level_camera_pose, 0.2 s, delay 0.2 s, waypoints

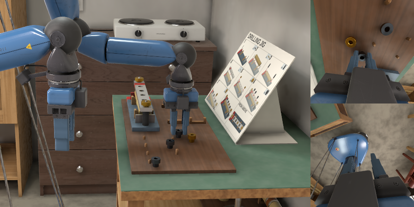R -178 406 978, 0 100 0, -3 0 -100, 46. L 89 521 1362, 0 100 0, -99 0 -12, 23. Base. Camera 1295, 1 31 95, 100 -4 0
R456601494500600500497500400046 L522630590500600500401500488023 B500500500

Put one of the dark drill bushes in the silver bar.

L522622591500600500401500489000
